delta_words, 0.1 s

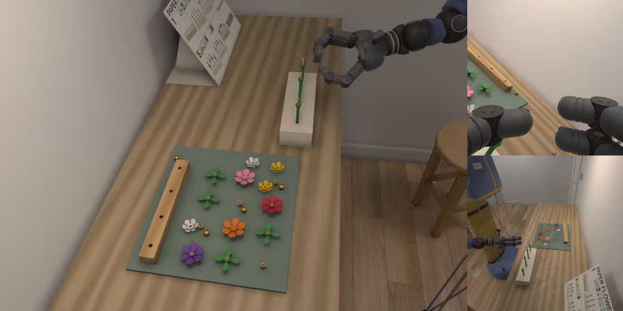R 182 591 905, -97 13 -20, -24 -49 84, 20, tips 0 -22 159, 15 20 160, -15 20 160. Base. Camera 817, -4 71 70, 100 6 0

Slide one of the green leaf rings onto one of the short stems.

R left 24 up 2 near 11 tipaway 8 ccw 6 close 1t500500500i500500500m500500500 B500500500
